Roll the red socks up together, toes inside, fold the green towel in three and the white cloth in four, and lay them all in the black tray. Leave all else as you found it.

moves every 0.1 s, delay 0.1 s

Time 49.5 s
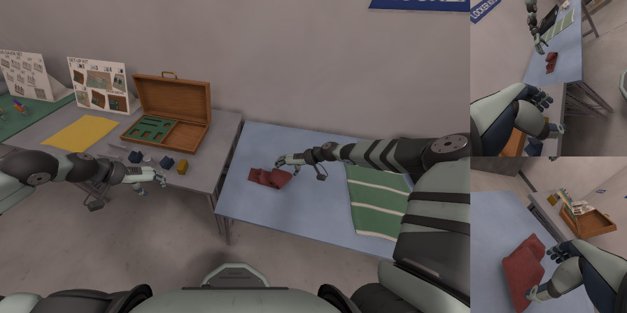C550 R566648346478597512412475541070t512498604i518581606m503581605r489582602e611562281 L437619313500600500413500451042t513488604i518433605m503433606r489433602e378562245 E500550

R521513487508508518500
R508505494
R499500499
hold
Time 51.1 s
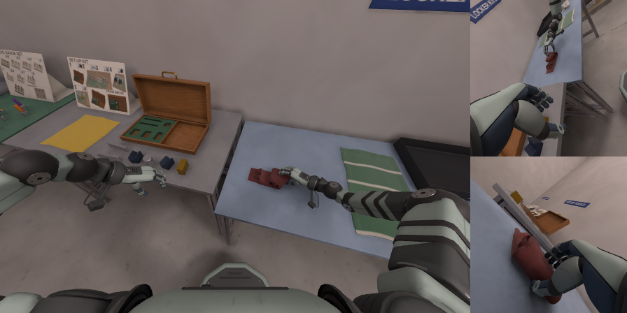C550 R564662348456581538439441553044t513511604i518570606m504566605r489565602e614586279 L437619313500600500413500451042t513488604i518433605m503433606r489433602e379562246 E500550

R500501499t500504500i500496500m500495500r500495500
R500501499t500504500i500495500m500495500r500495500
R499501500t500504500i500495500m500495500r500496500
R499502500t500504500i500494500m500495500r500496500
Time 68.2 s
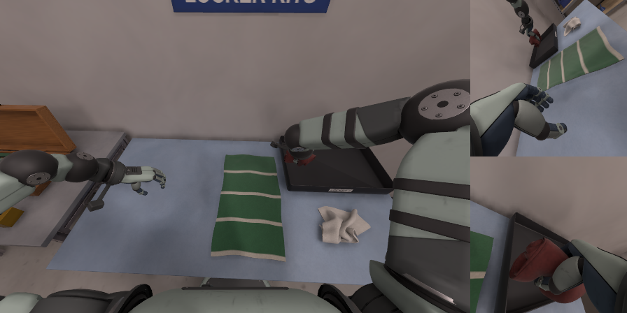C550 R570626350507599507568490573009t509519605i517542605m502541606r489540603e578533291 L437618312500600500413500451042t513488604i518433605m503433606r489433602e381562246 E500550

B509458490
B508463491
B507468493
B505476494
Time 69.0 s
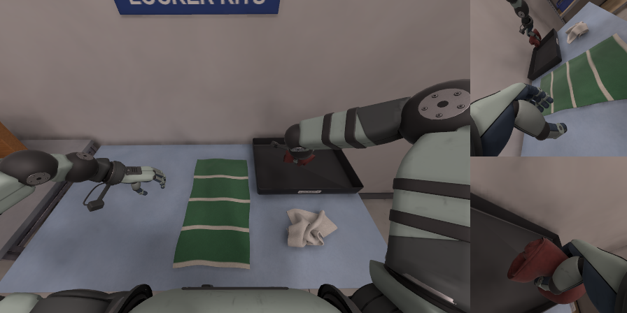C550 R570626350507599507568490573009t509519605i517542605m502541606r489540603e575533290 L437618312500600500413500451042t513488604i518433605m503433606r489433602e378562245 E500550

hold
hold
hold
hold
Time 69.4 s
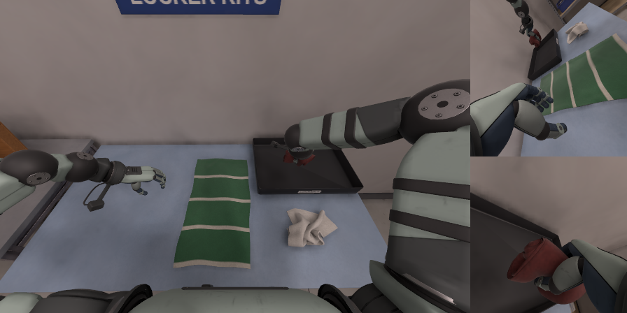C550 R571626350507599507568490573009t509519605i517542605m502541606r489540603e576533291 L437619313501600500413501451042t513488604i518433605m503433606r489433602e379562246 E500550

hold
hold
hold
hold
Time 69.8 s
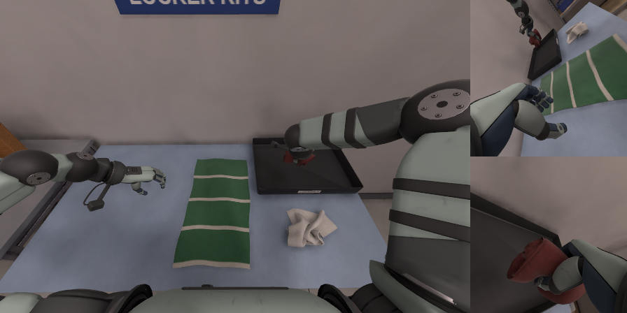C550 R571626350507599507568490573009t509519605i517542605m502541606r489540603e575533291 L437619313501600500413501451042t513488604i518433605m503433606r489433602e379562245 E500550

hold
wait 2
R496503508501494500500
R490507520502486500500
R484513532503477500500
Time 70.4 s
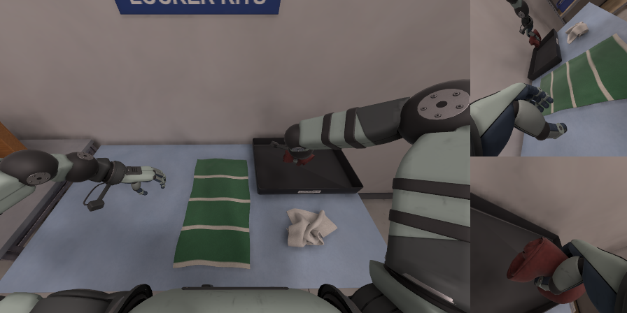C550 R569627353507599508563489577009t510519605i517542605m502541606r489540603e576535292 L437619313501600500413501451042t513488604i518433605m503433606r489433602e379562246 E500550

R480516541503470500500
R478517546504467499500
R477517547505467499500
R477516545505467500500
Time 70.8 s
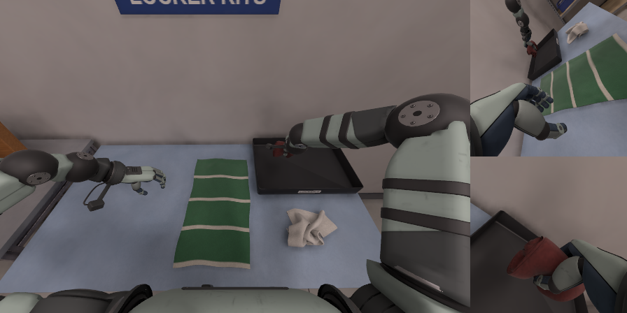C550 R561634371503599515526485595009t512519605i517542605m502541606r489540603e578543296 L437619313500600500413500451042t513488604i518433605m503433606r489433602e379562245 E500550

R478517544505467500500
R483522537504473500500
R487527526503481500500
R493532513502490500500
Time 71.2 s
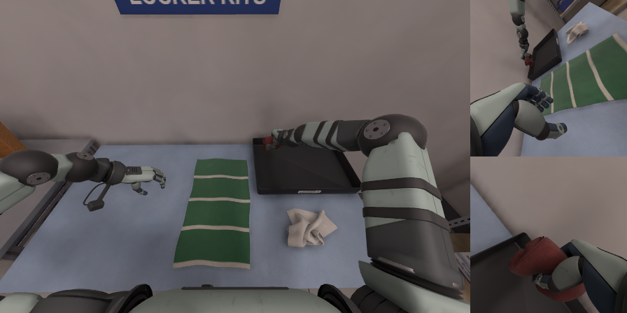C550 R552643388497598519485480597009t515520605i517542605m502541605r489539603e576558302 L437619312501600500413501451042t513488604i518433605m503433606r489433602e379562245 E500550

R497535504501496501500
R500532498
R501526496
R501519496
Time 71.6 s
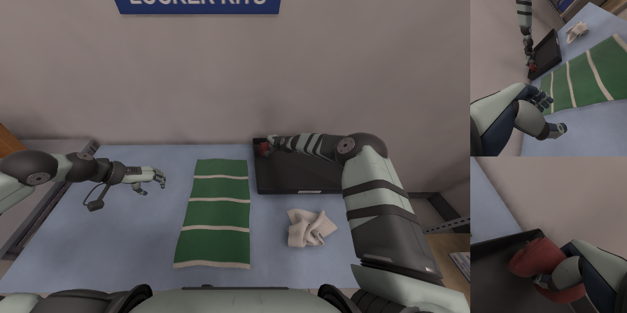C550 R551656390496598520479479596009t515520605i517542605m502540605r489539603e574570305 L437619312501600500413501451042t513488604i518433605m503433606r489433602e379562245 E500550

R501513497
R501507498
hold
hold
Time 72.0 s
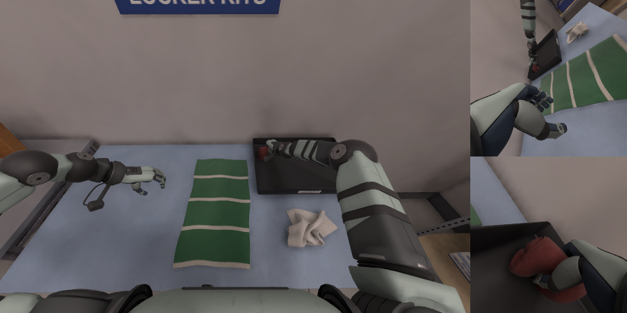C550 R551661390496598520479479596009t515520605i517542605m502540605r489539603e573573305 L437619312501600500413501451042t513488604i518433605m503433606r489433602e379562245 E500550

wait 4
R501498499
hold
hold
hold
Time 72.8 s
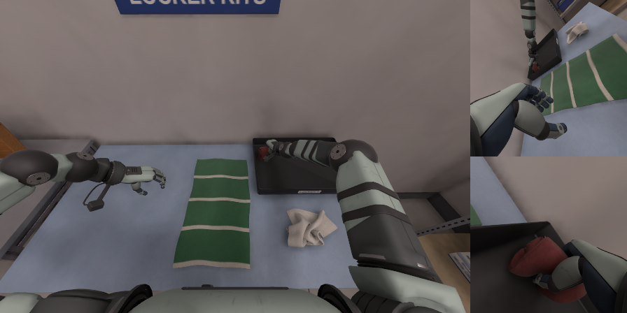C550 R551661390495598520479479596009t515520605i517542605m502540605r489539603e574573305 L437619312501600500413501451042t513488604i518433605m503433606r489433602e379562245 E500550

Rt499515497i500494498m501497499r500501500 L502501502500497500500t500502500i500498500m500498500r500498500
Rt498503500i501509502m500512502r499510502 L504503506500494500500t500506500i500494500m500494500r500494500
Rt497485501i501524502m499527502r498532502 L505506511500491500500t500509500i500491500m500491500r500491500e501497509
Rt498477500i500532500m500534500r499535500 L506508514501488500500t500508500i500492500m500492500
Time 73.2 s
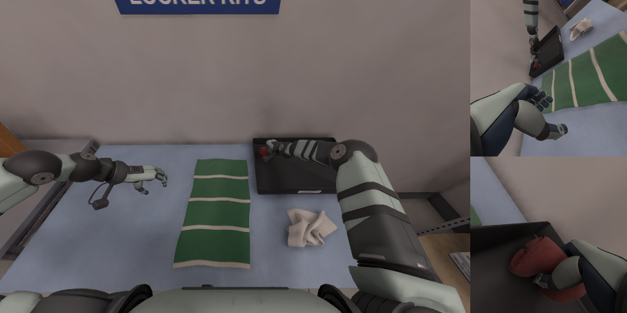C550 R551661390495598520479479596020t514518605i518551607m502551607r488550605e574573305 L438620315501600500417501445052t512493605i518428605m503428606r489428602e379561247 E500550

R501499499t498476499i500534497m501526499r500531498 L506509515501487500500
R501498498t500484498m502517498r502517497 L506507515501487500500
R501498498t500495499i500509498m501509498r502508498 L506508515501487500500
R501498499 L507508515501487500500
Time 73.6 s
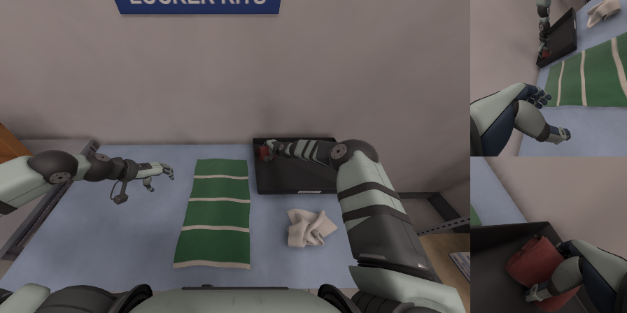C550 R551661390495598520479479596074t513495605i518584605m503579606r489581603e574572305 L441624322501600501429501430062t512498605i518424605m503424606r489424602e381557253 E500550

Ri500498500m500503499 L507508516501487500500
R501498499t500501500r500501500 L506508516501487499500
L506508516501487499500
L506508515501487500500
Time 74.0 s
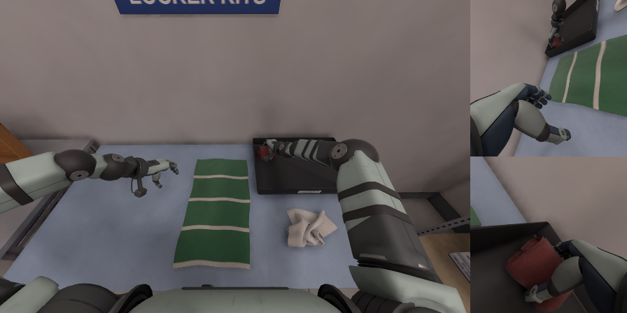C550 R551660390495598520479479596072t513497605i518582605m503582605r490582602e574572305 L443628330501600502444502417062t512498604i518424605m503424606r489424602e385553260 E500550

L507508514501488500500
R500498499 L507508515501488500500
R500497499 L506508515501487500500
R500496499 L505507514500488500500
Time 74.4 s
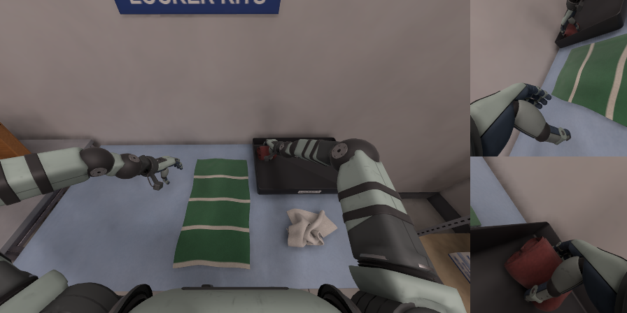C550 R551660390495598520479479596072t513497605i518582605m503582605r490582602e574572305 L446632336501600503460503408062t512498604i518424605m503424606r489424602e391550269 E500550

R501490498 L504505510500491500500
R501483498 L503502505501495500500
R501476498 L501500501501498500500
R500472496
